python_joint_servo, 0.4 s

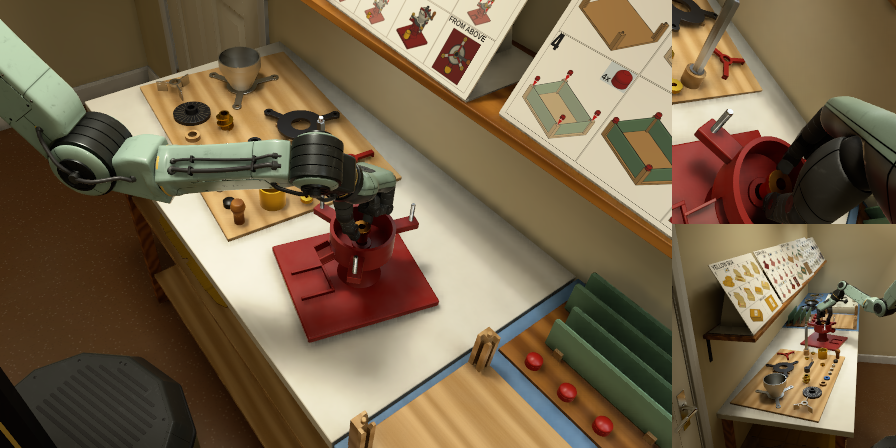R joints 67 31 74 34 -83 -67, 437 -541 145, 4 -11 -99, 100 1 4, 13, tips 20 33 148, 21 76 150, 8 54 76, -14 51 67. Torso joints 785. Base. Camera -205 -892 885, 59 37 -71, 56 -83 3
arm.servo_j([1.173, 0.537, 1.292, 0.590, -1.453, -1.171])
arm.gripper.move(0.013)
arm.move_thumb(0.020, 0.033, 0.148)
arm.move_index(0.021, 0.076, 0.150)
arm.move_middle(0.008, 0.054, 0.076)
arm.move_ring(-0.014, 0.051, 0.067)
torso.move(0.785)
base.move(0.000, 0.000, 0.000)

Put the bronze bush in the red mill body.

arm.servo_j([1.153, 0.508, 1.327, 0.547, -1.418, -1.175])
arm.gripper.move(0.000)
arm.move_thumb(0.022, 0.052, 0.143)
arm.move_index(0.024, 0.058, 0.144)
arm.move_middle(0.008, 0.053, 0.076)
arm.move_ring(-0.014, 0.051, 0.068)
